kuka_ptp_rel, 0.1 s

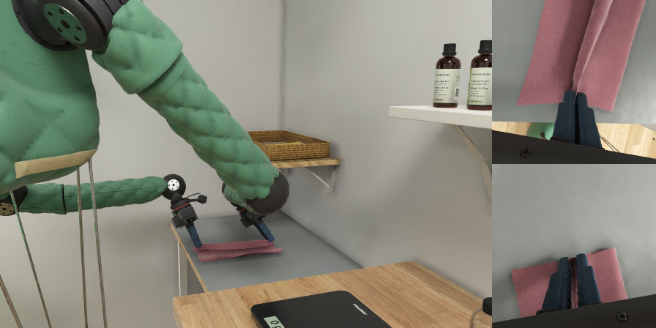R joints 44 13 -69 67 13 -99 79, 835 -89 829, 21 -57 -79, -51 -75 41, 8. L joints 14 26 -38 99 52 -73 5, 643 69 830, 4 -50 -87, -51 -76 41, 2. Torso joints 942. Base. Camera -360 -895 1360, 78 60 -18, 61 -80 0

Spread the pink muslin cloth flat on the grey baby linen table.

R: PTP_REL {A1 0.11, A2 -0.31, A3 0.01, A4 -0.58, A5 0.12, A6 0.04, A7 -0.25}
R: GRIP(0.0)
L: PTP_REL {A1 0.06, A2 0.07, A3 0.09, A4 -0.36, A5 0.38, A6 -0.03, A7 -0.28}
L: GRIP(0.0)
